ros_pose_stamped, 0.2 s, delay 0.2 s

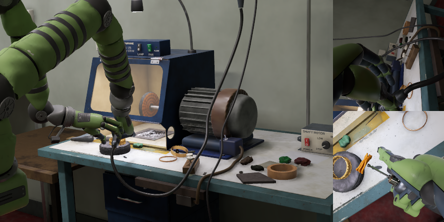R 734 68 90, -8 81 -59, 54 -46 -70, 0, tips 73 112 91, 22 34 57, 5 35 55. L 668 -12 117, 76 2 -64, -29 90 -32, 42, tips 15 -12 147, 23 -69 144, 6 -70 144. Camera -623 -1242 565, 78 60 -20, 60 -80 -4
right_pose: {position: {x: 0.7336, y: 0.0683, z: 0.0897}, orientation: {x: -0.849, y: -0.268, z: -0.096, w: 0.444}}
right_gripper: {position: 0.0000}
right_thumb: {thumb_x: 0.0731, thumb_y: 0.1123, thumb_z: 0.0910}
right_index: {index_x: 0.0221, index_y: 0.0338, index_z: 0.0571}
right_middle: {middle_x: 0.0052, middle_y: 0.0353, middle_z: 0.0547}
left_pose: {position: {x: 0.6682, y: -0.0119, z: 0.1168}, orientation: {x: -0.206, y: 0.883, z: -0.085, w: 0.413}}
left_gripper: {position: 0.0423}
left_thumb: {thumb_x: 0.0147, thumb_y: -0.0122, thumb_z: 0.1467}
left_index: {index_x: 0.0229, index_y: -0.0695, index_z: 0.1441}
left_middle: {middle_x: 0.0060, middle_y: -0.0695, middle_z: 0.1435}

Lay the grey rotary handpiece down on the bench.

right_pose: {position: {x: 0.7336, y: 0.0682, z: 0.0900}, orientation: {x: -0.851, y: -0.268, z: -0.095, w: 0.443}}
right_thumb: {thumb_x: 0.0734, thumb_y: 0.1120, thumb_z: 0.0912}
right_index: {index_x: 0.0224, index_y: 0.0416, index_z: 0.0562}
right_middle: {middle_x: 0.0052, middle_y: 0.0371, middle_z: 0.0534}
left_pose: {position: {x: 0.6934, y: -0.0116, z: 0.1059}, orientation: {x: -0.203, y: 0.886, z: -0.010, w: 0.416}}
left_gripper: {position: 0.0425}
left_thumb: {thumb_x: 0.0147, thumb_y: -0.0118, thumb_z: 0.1466}
left_index: {index_x: 0.0229, index_y: -0.0697, index_z: 0.1442}
left_middle: {middle_x: 0.0063, middle_y: -0.0701, middle_z: 0.1432}
